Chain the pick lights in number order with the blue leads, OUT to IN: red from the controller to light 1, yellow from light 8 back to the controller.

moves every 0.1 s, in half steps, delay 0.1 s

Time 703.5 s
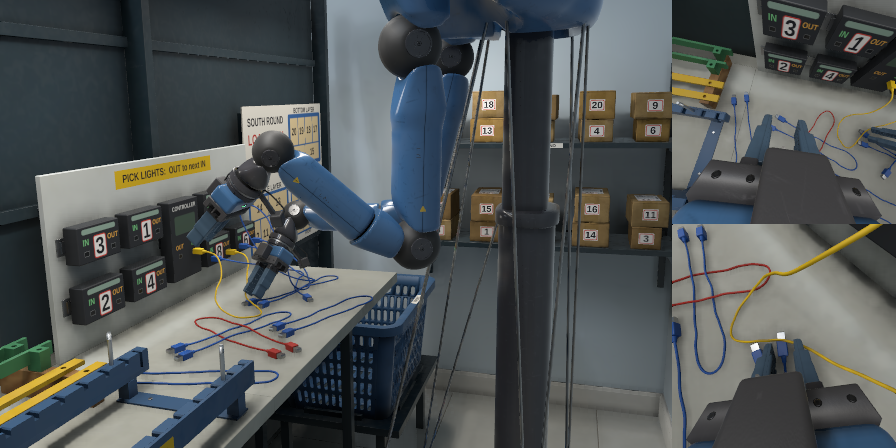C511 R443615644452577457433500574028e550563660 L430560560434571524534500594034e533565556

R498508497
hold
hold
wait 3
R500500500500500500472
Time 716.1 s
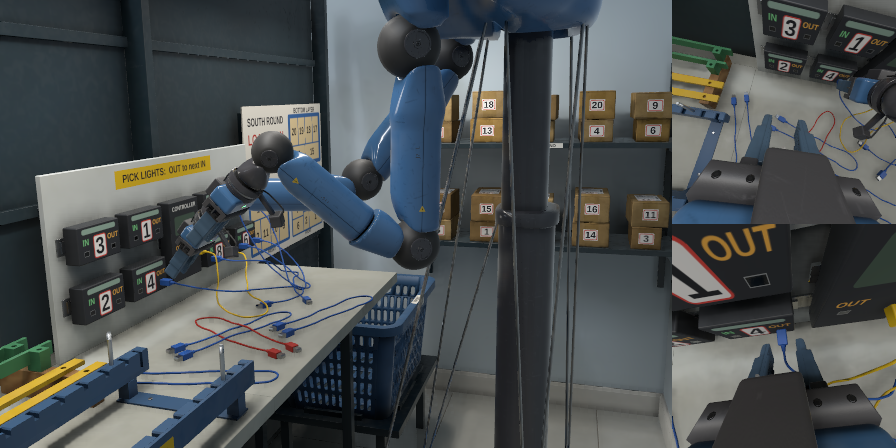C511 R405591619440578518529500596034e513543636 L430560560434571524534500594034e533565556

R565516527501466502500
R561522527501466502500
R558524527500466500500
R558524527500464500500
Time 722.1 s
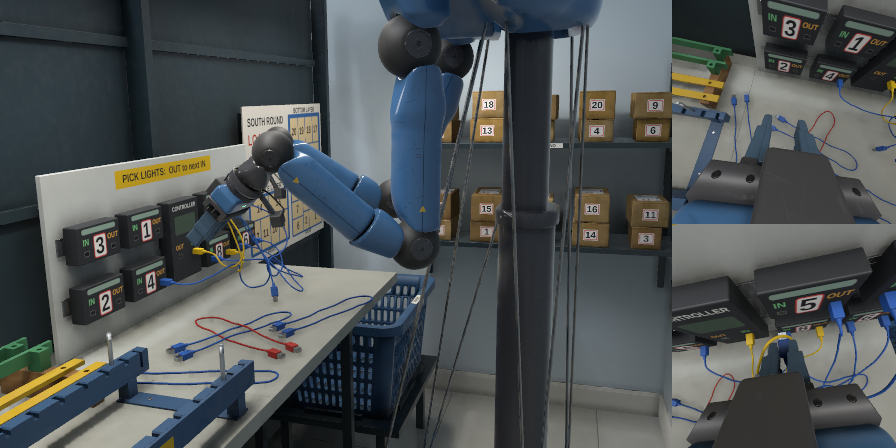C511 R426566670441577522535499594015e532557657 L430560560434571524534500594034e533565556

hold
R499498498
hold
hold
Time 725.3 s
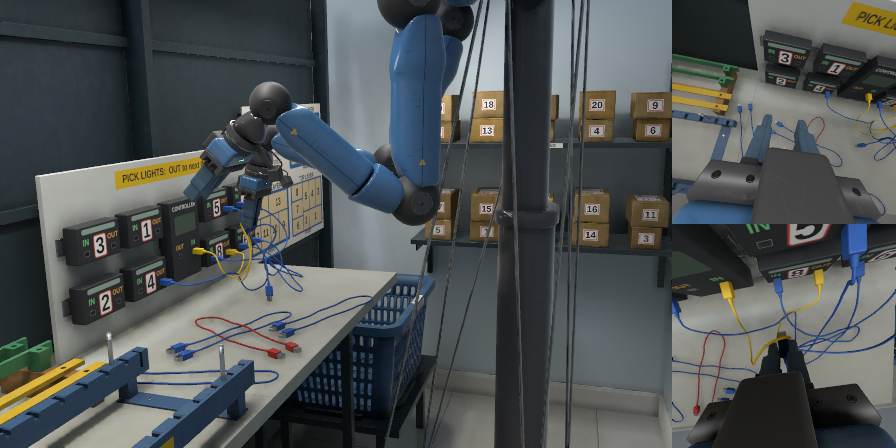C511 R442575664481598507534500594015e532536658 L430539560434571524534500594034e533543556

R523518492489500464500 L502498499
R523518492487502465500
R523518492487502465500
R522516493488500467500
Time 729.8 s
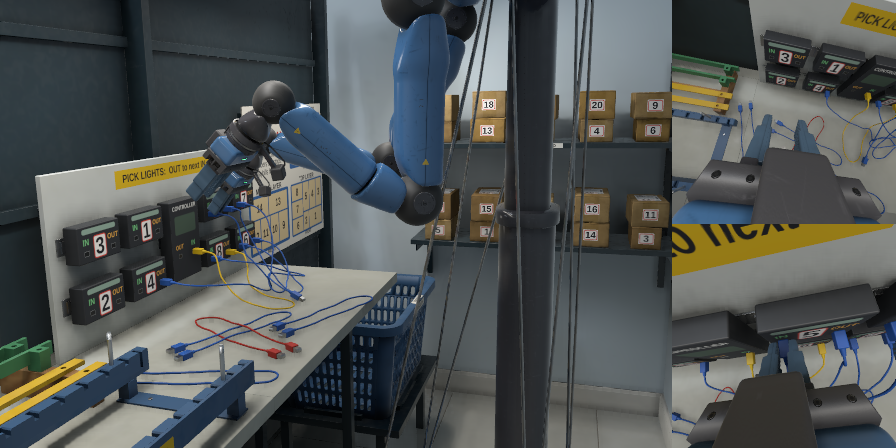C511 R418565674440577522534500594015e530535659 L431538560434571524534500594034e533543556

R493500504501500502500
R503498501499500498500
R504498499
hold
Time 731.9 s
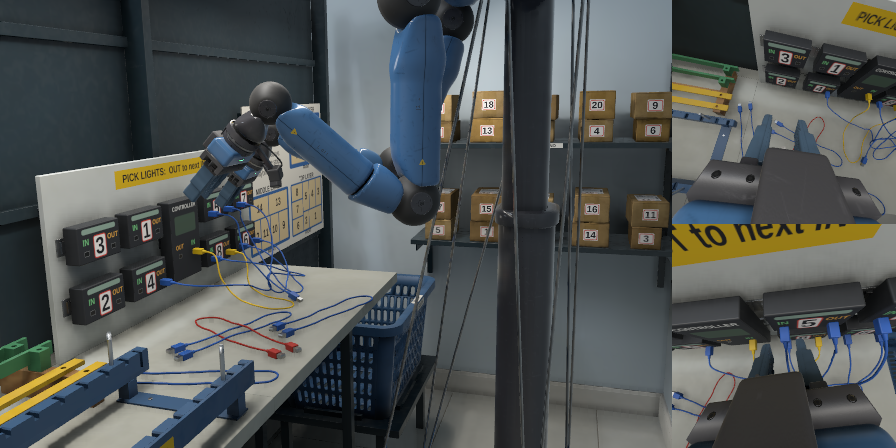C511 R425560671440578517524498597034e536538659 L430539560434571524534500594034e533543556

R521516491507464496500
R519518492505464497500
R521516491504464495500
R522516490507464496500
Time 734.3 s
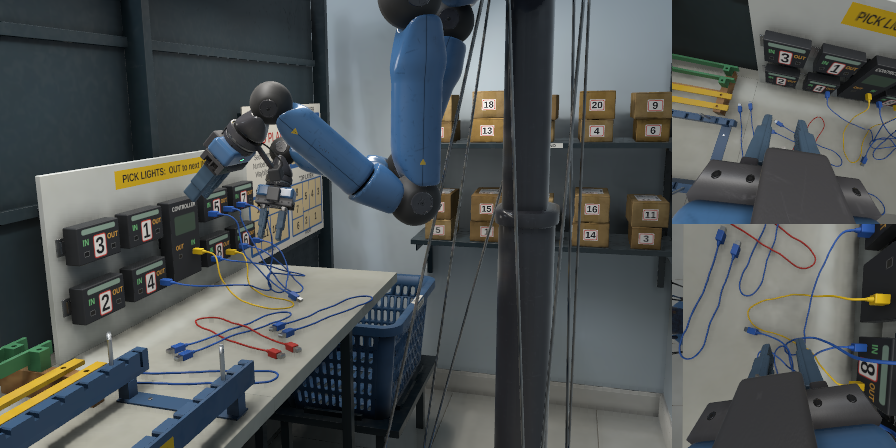C511 R455583660484592463401487511034e541539664 L430539560434571524534500594034e533543556

R522516493505464497500
R522518493507464496500
R523518495507464496500
R521518496507464496500
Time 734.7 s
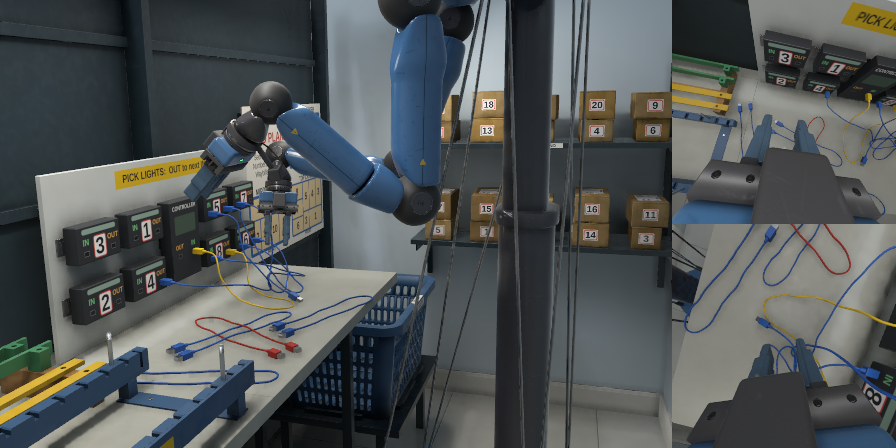C511 R459586659497593465402490482034e539538663 L430539560434571524534500594034e533543556

R520516494507464496500
R520518494505464497500
R522520493505464497500
R523526492507464496500
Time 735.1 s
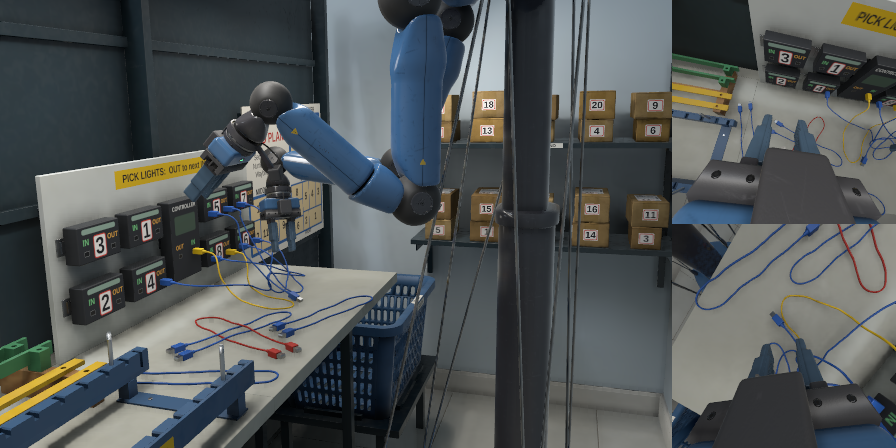C511 R464591657509595470411495456034e537538662 L430539560434571524534500594034e533543556

R526534488507466496500
R529548481505474497500
R525558476503482498500
R507542474502490499500
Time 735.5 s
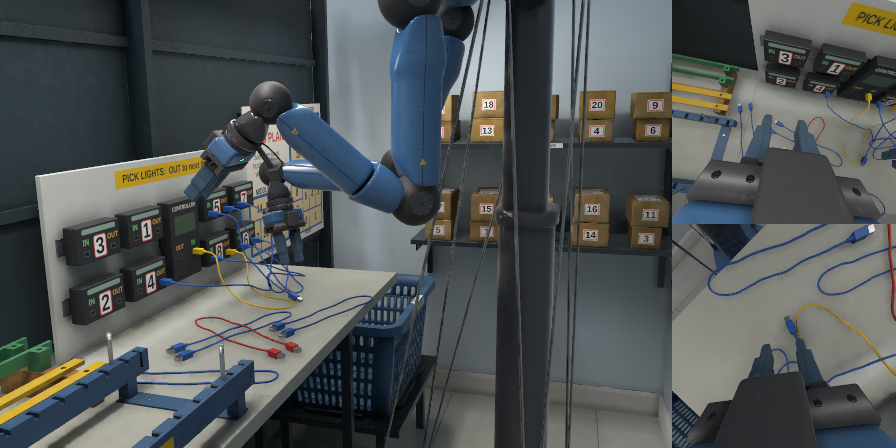C511 R470600654519596478425500433034e539538660 L430539560434571524534500594034e533543556

R490520478
R486506483
R491502489
hold
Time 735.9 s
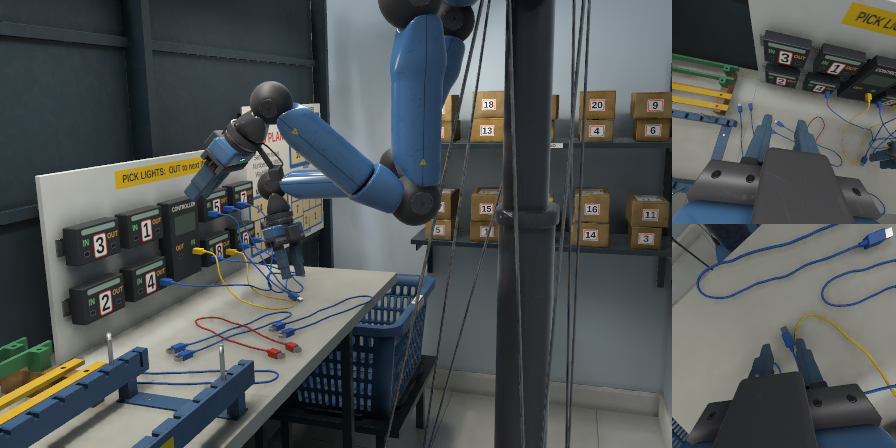C511 R469605649520596479427501431034e536538659 L430539560434571524534500594034e533543556

hold
R500498500
hold
hold
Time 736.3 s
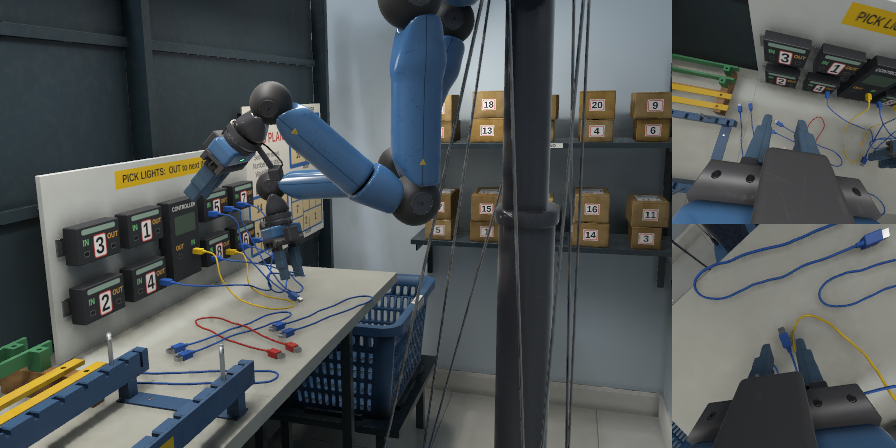C511 R469605649520596479427500431034e536538659 L430539560434571524534500594034e533543556

R500502500
R502520499
R503538498
R505538497
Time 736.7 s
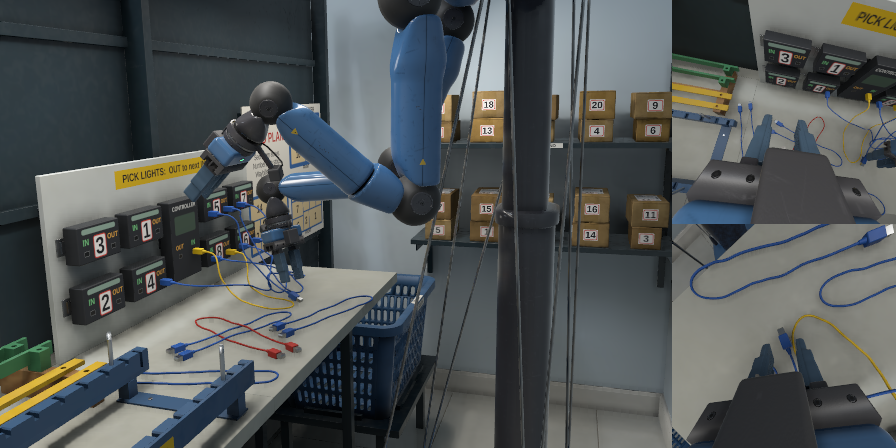C511 R469609649520596479427501431034e535537659 L430539560434571524534500594034e533543556

R503530498
R502522499
R502514499
hold
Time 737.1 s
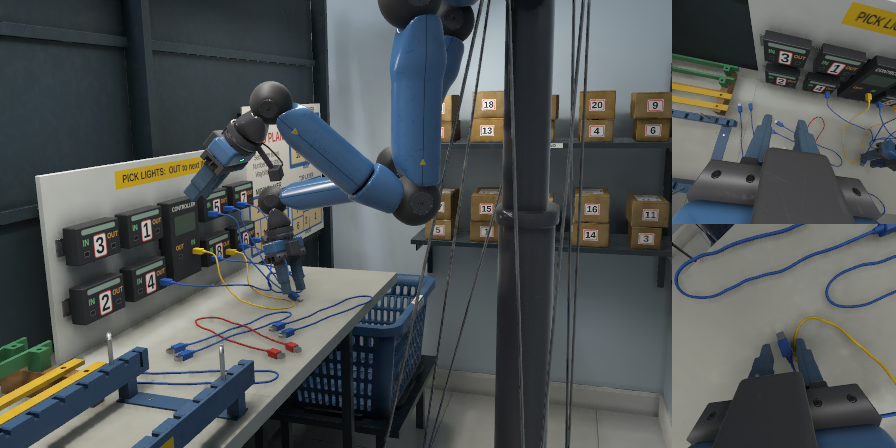C511 R470615648520596479427501431034e535537658 L430539560434571524534500594034e533543556

hold
hold
R501500502
hold
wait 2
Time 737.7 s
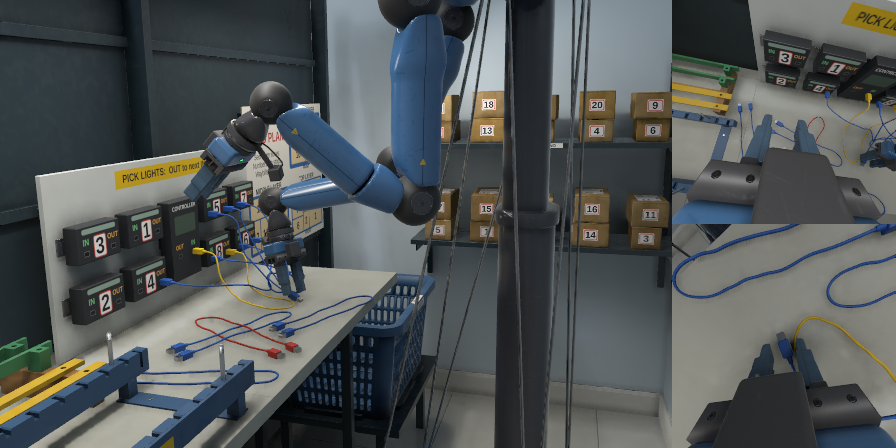C511 R470615649520596479427500431034e535537659 L430539560434571524534500594034e533543556

R500498500500500500466
hold
hold
hold
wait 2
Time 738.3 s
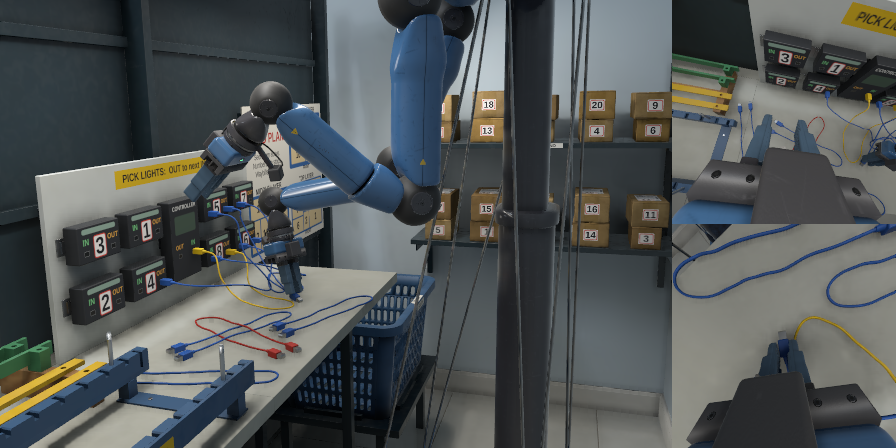C511 R470615649520596479427500431015e535537659 L430539560434571524534500594034e533543556

hold
hold
R504470514498508501500
R507438526497518502500
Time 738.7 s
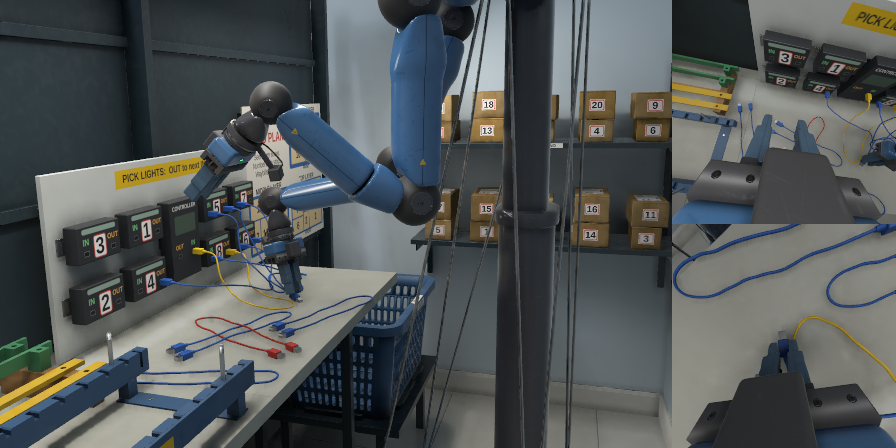C511 R470614649520596479427500432015e535537659 L430539560434571524534500594034e533543556

R506432524494526502500
R503438515494532502500
R500442512495536503500
R499444513495538503500
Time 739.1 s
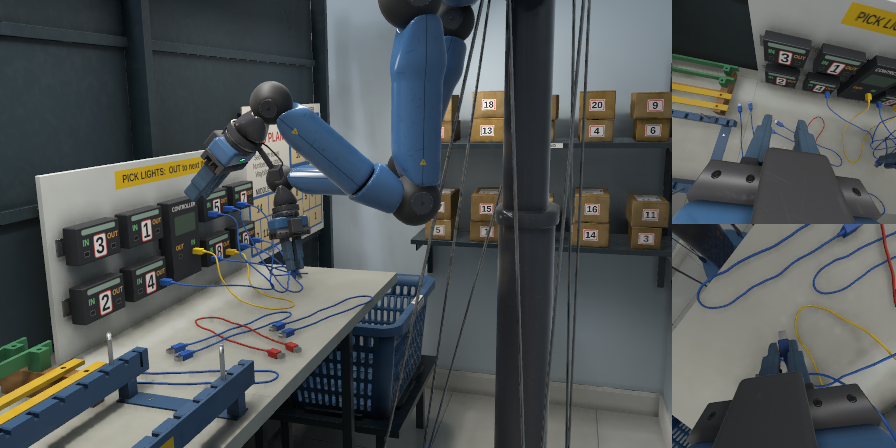C511 R470598654511595471412495453015e543540661 L430539560434571524534500594034e533543556

R499446513494538502500
R499446513494536502500
R499446513495536503500
R499446513493536504500
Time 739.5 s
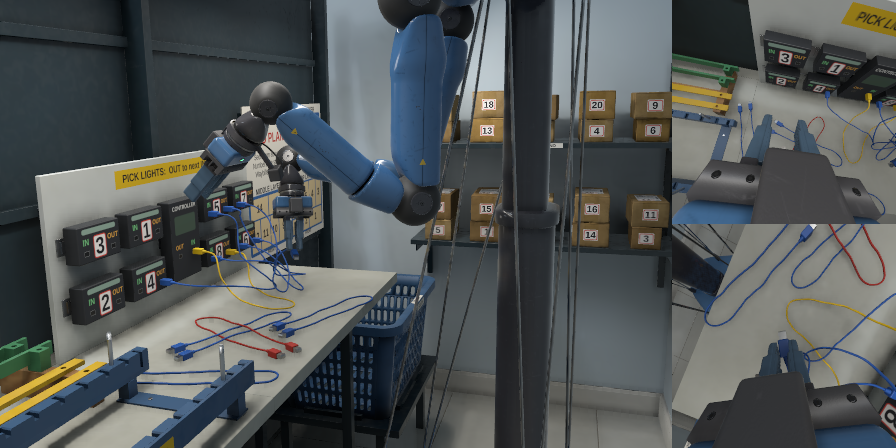C511 R470587656501594466403492476015e547541661 L430539560434571524534500594034e533543556

R499446513493536504500
R497446514495536503500
R497450514495536503500
R496452517495538503500
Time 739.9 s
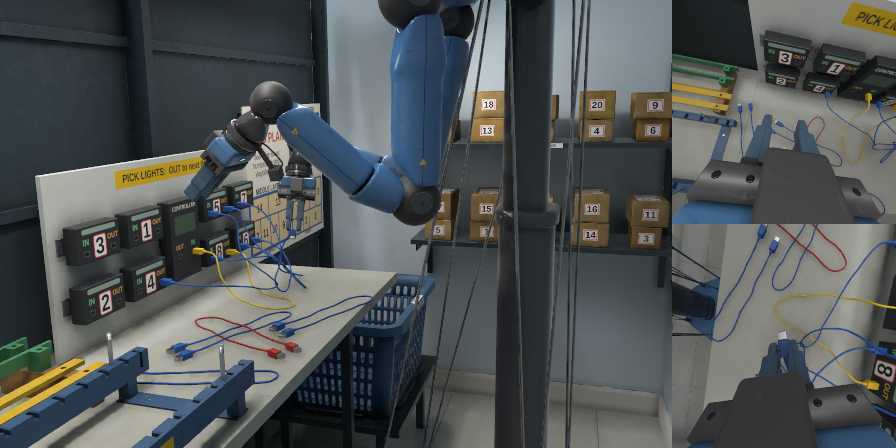C511 R470574660486592463401488508015e552542662 L430539560434571524534500594034e533543556

R494454520495538503500
R494458523493536504500
R493462526493536504500
R494468530495536503500
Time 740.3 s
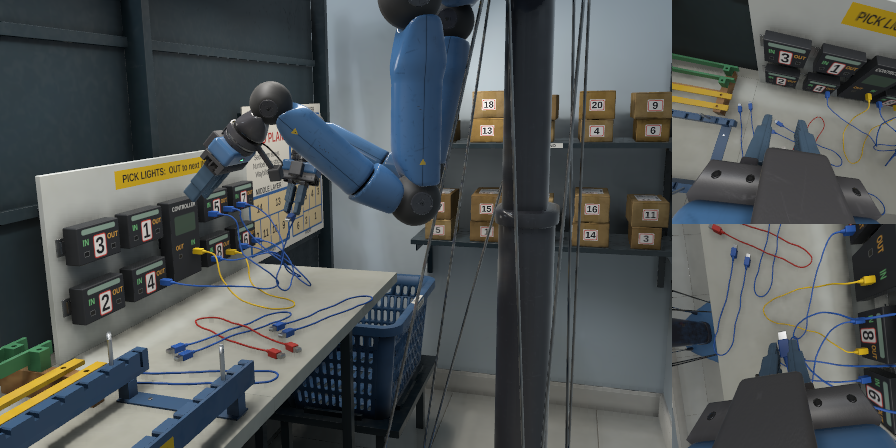C511 R468566664475590465407487533015e554542662 L430539560434571524534500594034e533543556

R492474532495536503500
R490478535495536503500
R489482538495536503500
R488486541495538503500
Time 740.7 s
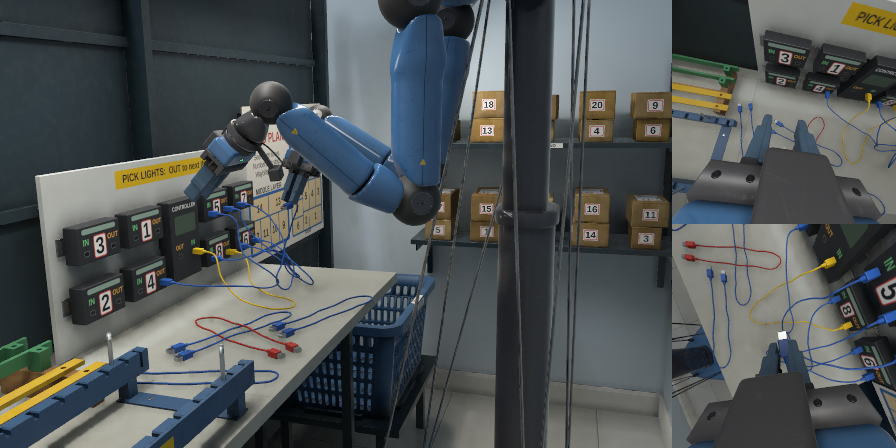C511 R466560672463588470420487558015e555542663 L430539560434571524534500594034e533543556

R488490544495538503500
R487494546495536503500
R486500548495536503500
R485504550495538503500
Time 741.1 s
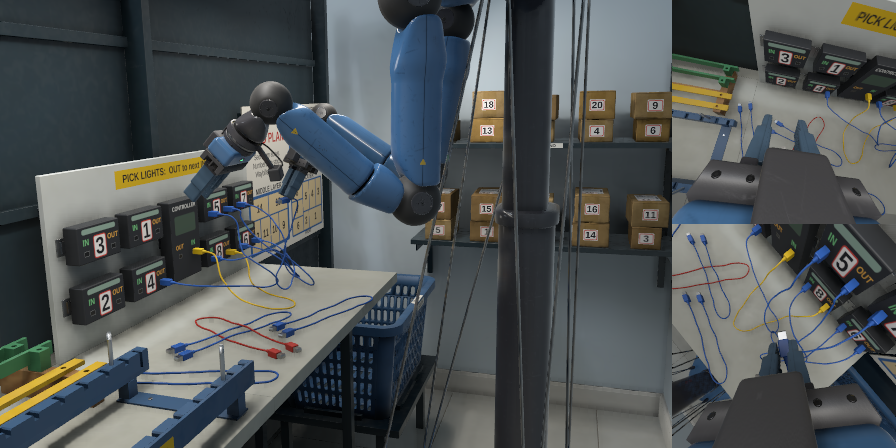C511 R463558683453585479443488581015e556542663 L430539560434571524534500594034e533543556

R485506550496538505500
R485508550496536505500
R488510551495536503500
R486510552495536503500
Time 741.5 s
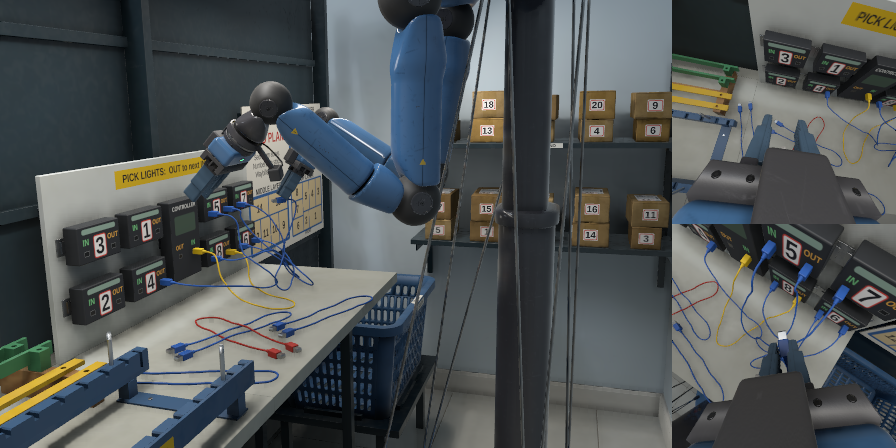C511 R460560693446583489465490593015e556542664 L430539560434571524534500594034e533543556

R486510552495538503500
R487508554495538503500
R487508554496536505500
R486510552496536505500
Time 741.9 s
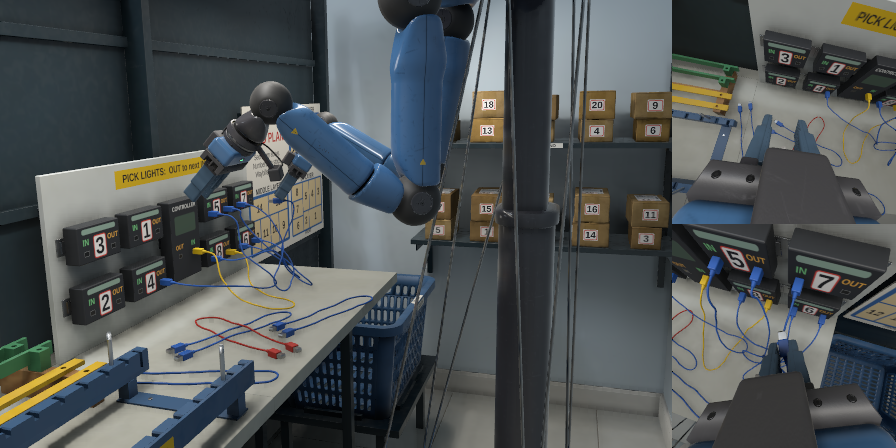C511 R457562706442581503496494600015e555542665 L430539560434571524534500594034e533543556

R487510554495538503500
R487510556495538503500
R478510557495534503500
R469510556495530503500
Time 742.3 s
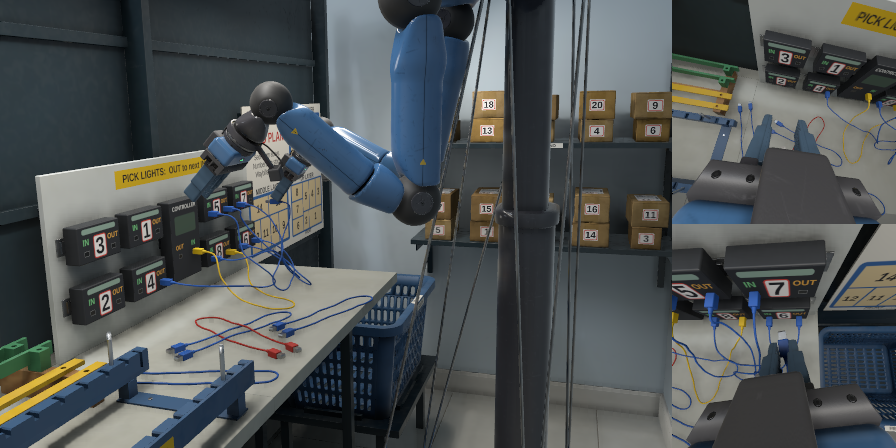C511 R453565719442580516524499597015e551541668 L430539560434571524534500594034e533543556

R467504541497522502500
R470502524
R479500511500504500500
R489498505
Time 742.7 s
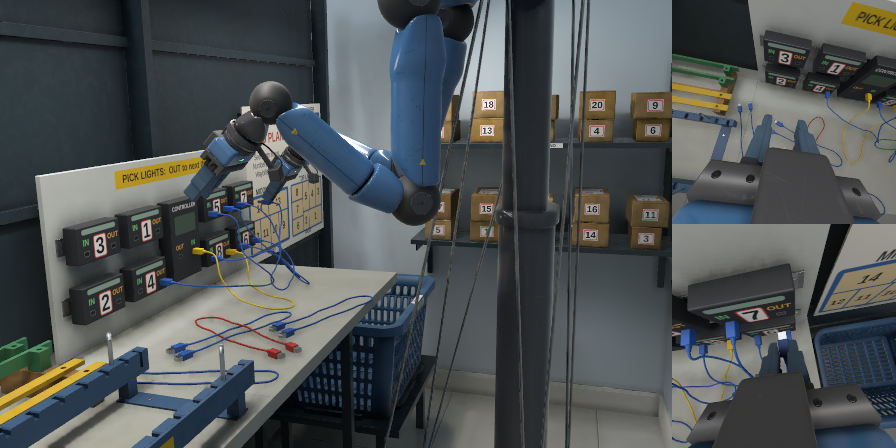C511 R447566725444580520535501594015e545539672 L430539560434571524534500594034e533543556

R496498501
hold
hold
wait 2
R493496504501498497500
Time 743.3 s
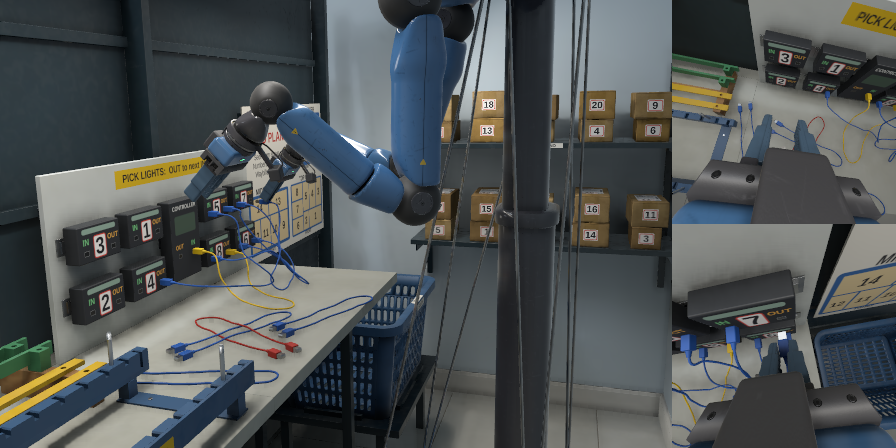C511 R446566725444580520535501594015e545539672 L430539560434571524534500594034e533543556

R488494508500498493500
R485496510499500491500
R485498510498500494500
R484498508
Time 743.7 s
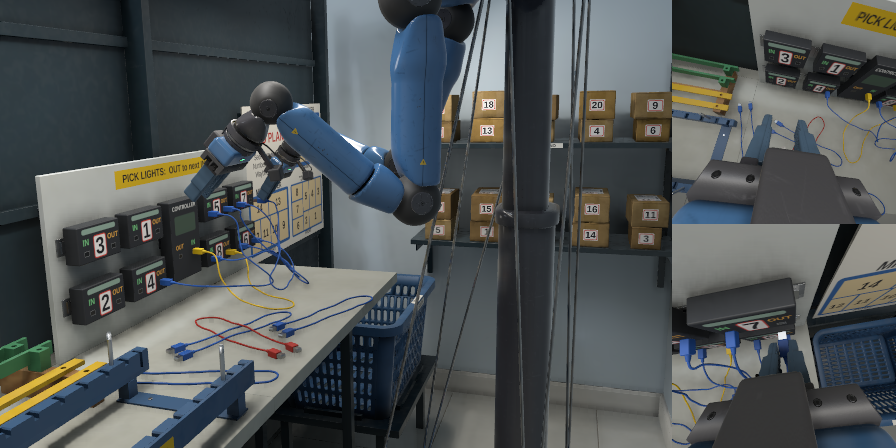C511 R443565727447583520534499594015e539537675 L430539560434571524534500594034e533543556

R484498508
R485500507
R487498506
R491498504
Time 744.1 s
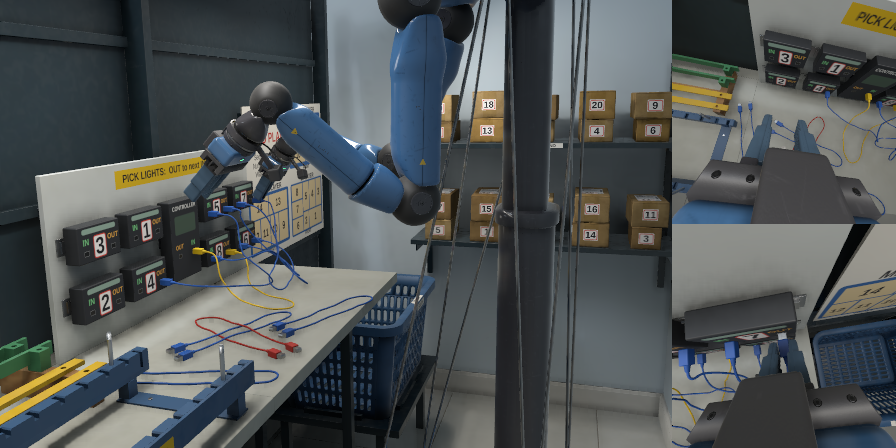C511 R440565728448583519534500594015e537536677 L430539560434571524534500594034e533543556

hold
hold
R483500506502500506500
R472502511
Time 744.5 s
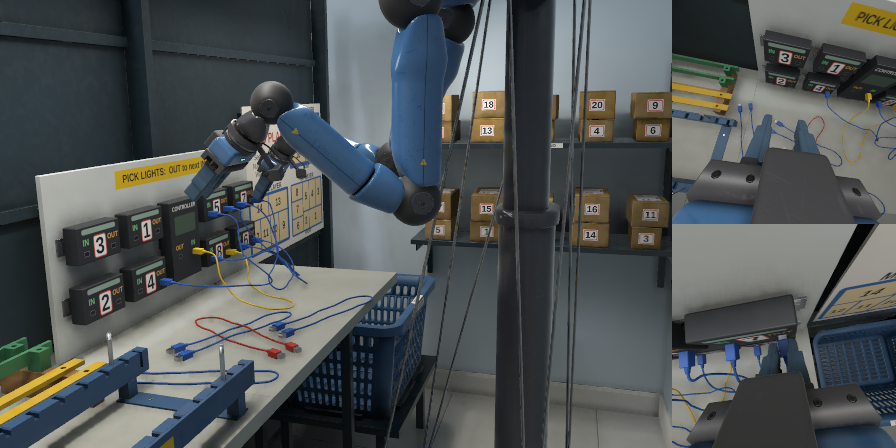C511 R440565729448583519534500594015e536535677 L430539560434571524534500594034e533543556

R475502509503500505500
hold
hold
R495500503500500500500
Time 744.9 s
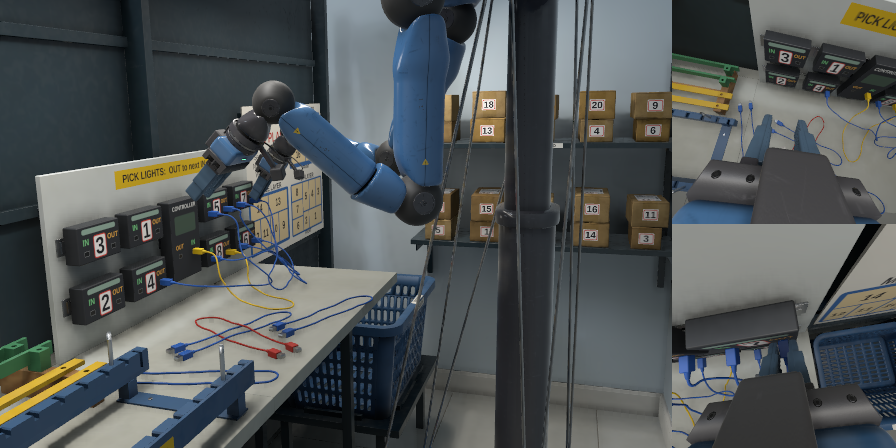C511 R438565729447583520534499594015e535535678 L431538560434571524534500594034e533543556

R503498501499500498500
R504498499
hold
hold
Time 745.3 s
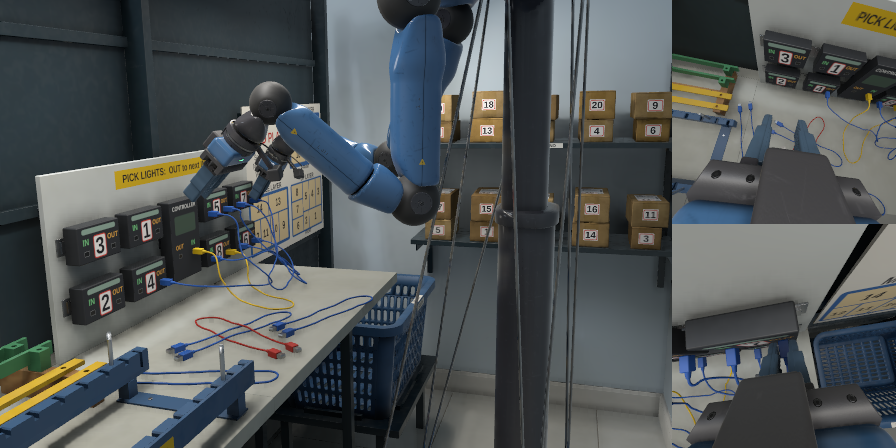C511 R438565729448584519534500594015e535535677 L430539560434571524534500594034e533543556

hold
hold
R502498499500500500511 L509520503502484499500
L519540504503470498500
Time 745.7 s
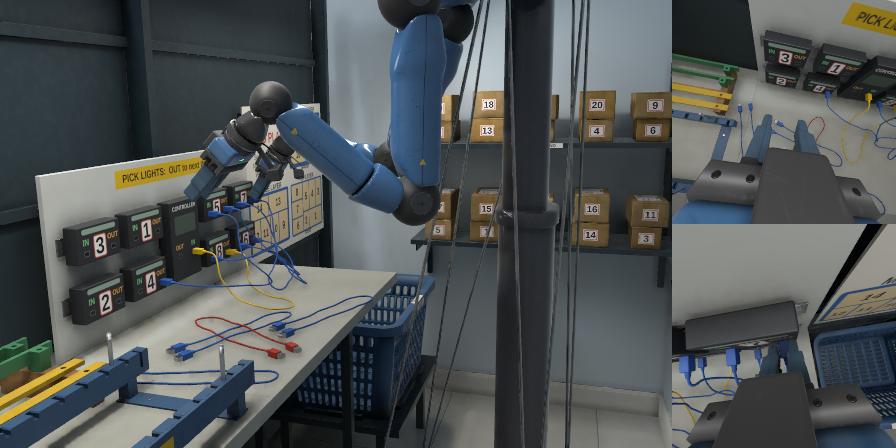C511 R438565729448583519534500594015e535535677 L430539560433571523533500595034e536543557

R504498499 L525544505503466498500
L524540504503464498500
L524540504502464496500
R503496498500500500508 L521542503502464496500
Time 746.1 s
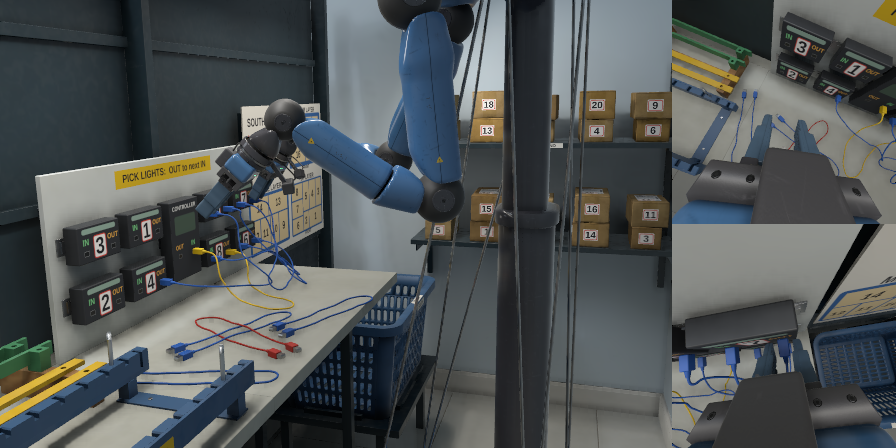C511 R439565729448583519534500594026e536535677 L435549561431572507506497600034e548542555

R524488489 L518540502503464498500
R550478482 L521538503505466497500
R571476473501500502500 L523538502504466495500
R580478469503500508500 L523536502502464496500
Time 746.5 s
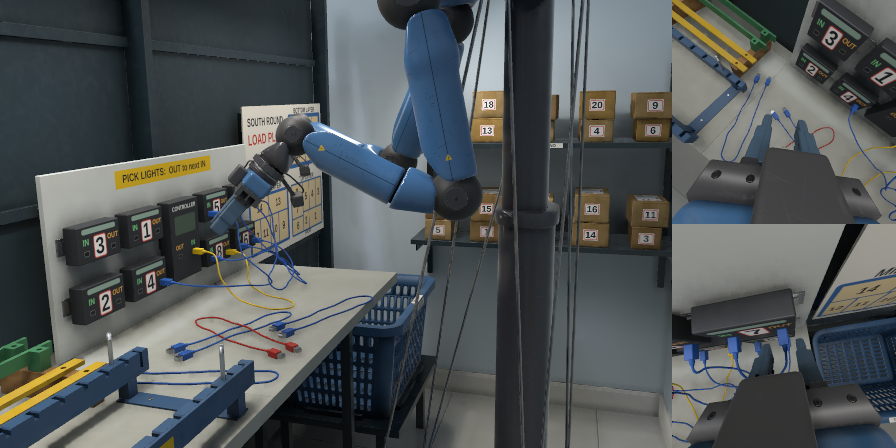C511 R446562726448583519534500594034e543539673 L440558562434574490479494598034e553541551

R583488465504500514500 L524536504503464498500
R581498464505500518500 L522536505503464498500
R573502469505500516500 L521536503504464495500
R559502474504500514500 L521534503504464495500
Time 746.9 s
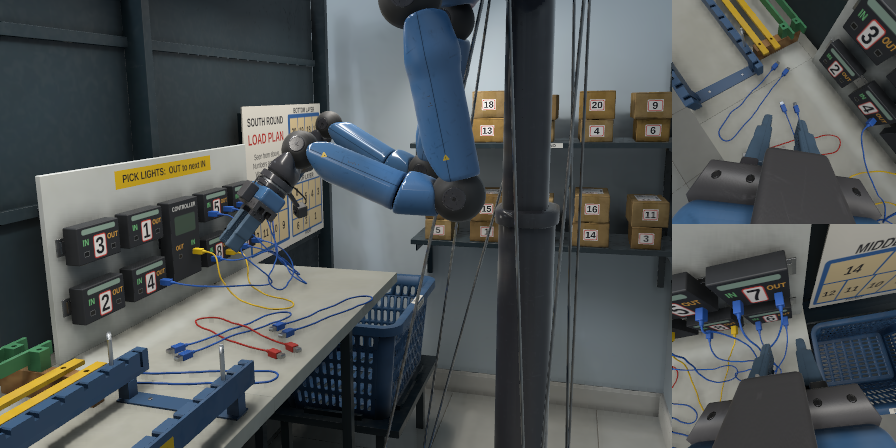C511 R464560719439576522534500594034e563543661 L445566563440576474453493588034e551541548

R541502483502500511500 L519534504503464498500
R526502488502500506500 L519534504503466498500
R514502496502500503500 L522536505502466496500
R508502497 L522536505502464496500
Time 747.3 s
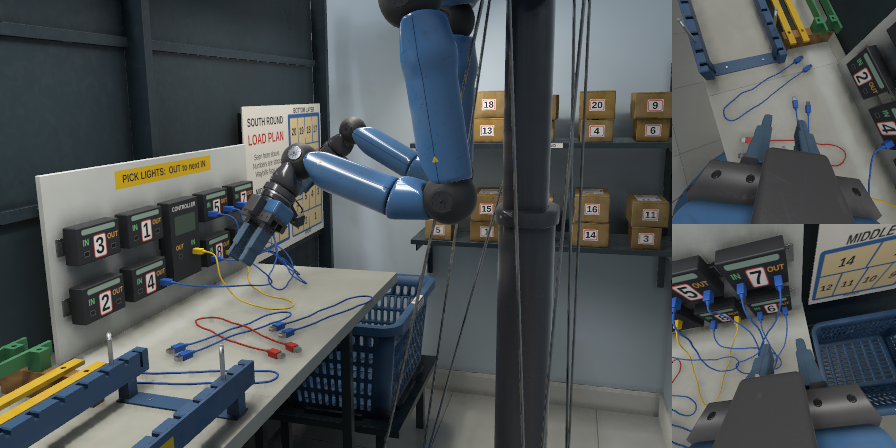C511 R473560715434571524534500594034e572543655 L449574563451578461431493572034e546542548

R503500498 L522534507504464495500
R502500499 L523534506504464495500
L523536506505466497500
L523536506503466498500
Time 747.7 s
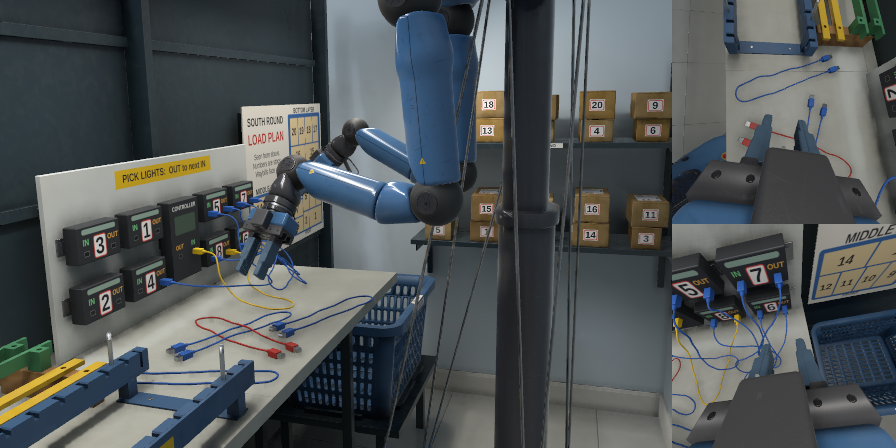C511 R473560715434571524534500594034e572543654 L454581564464580452416494553034e542543549

L523536506502464496500
L525536505504464495500
L524538508505466497500
L525538510504466495500
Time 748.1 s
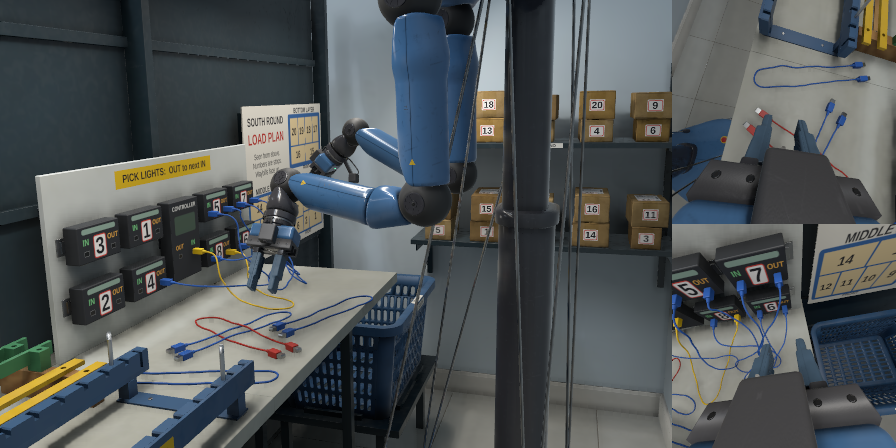C511 R473560715434571524534500594034e572543654 L459589566479582446404495528034e537543552

L525538510502464496500
L527540509503464498500
L528542510505466497500
L528540510504466495500
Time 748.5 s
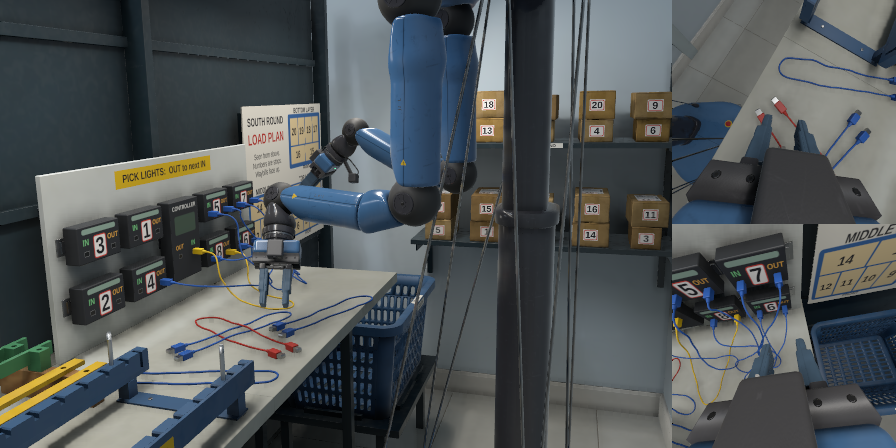C511 R473560715434571524534500594034e572543654 L466599568498584445400497498034e532543556

L524536511502470496500
L518530510503476498500
L513520506502484499500
L507512503502490499500
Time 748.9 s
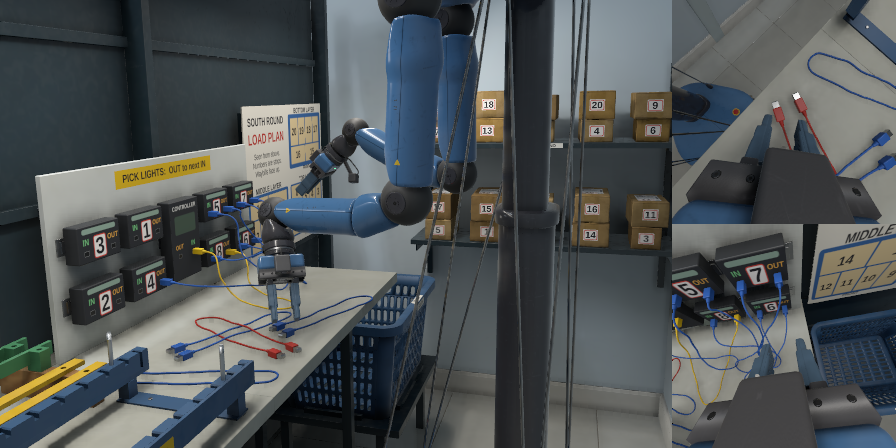C511 R473560715434571524534500594034e572543654 L470607570512584448403499477034e529543558

hold
hold
L502500499
hold
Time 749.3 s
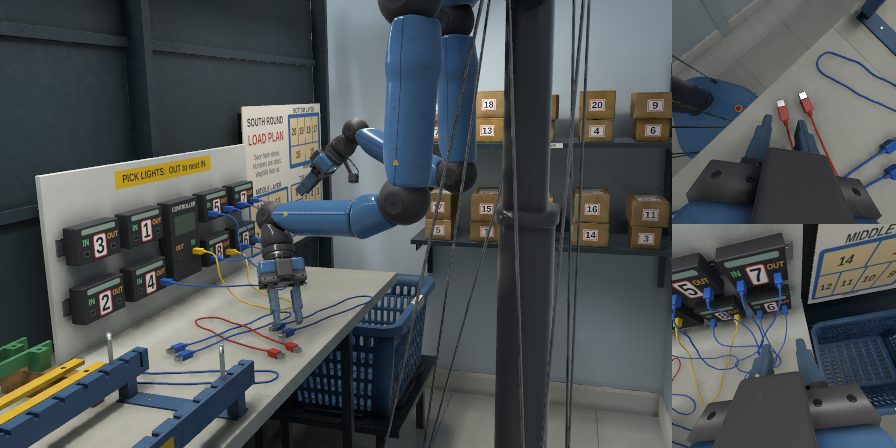C511 R473560715434571524534500594034e572543654 L471608570514585449403500474034e529543558

hold
hold
L503522486500500500506
L509542473
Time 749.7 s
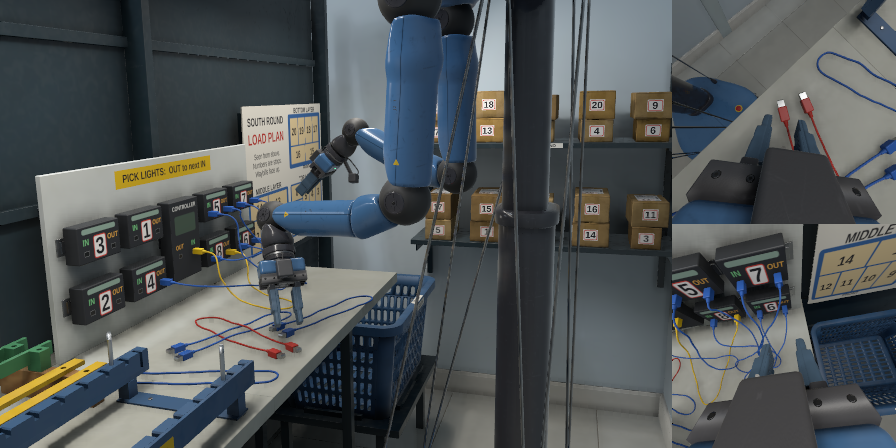C511 R473560715434571524534500594034e572543654 L471608570513585449403500475034e529543558

L509540473
L505528482
L503516491
hold
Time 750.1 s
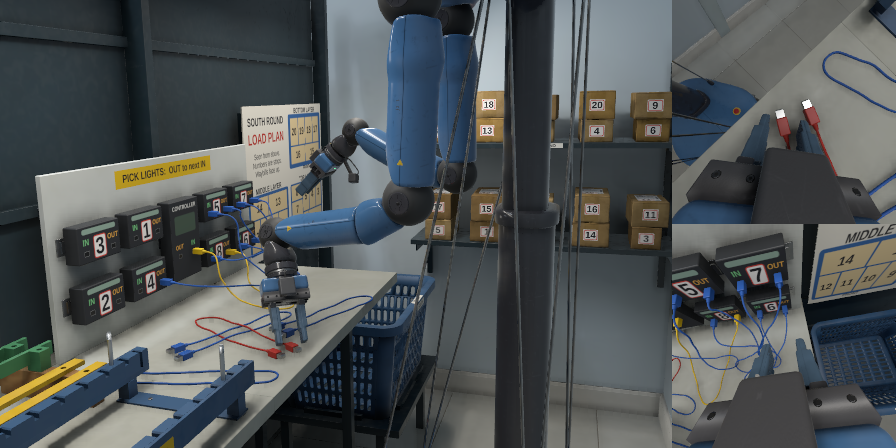C511 R473560715434571524534500594034e572543654 L473616565514585449403500474040e530543557

hold
L500498500500500500460
hold
hold
hold
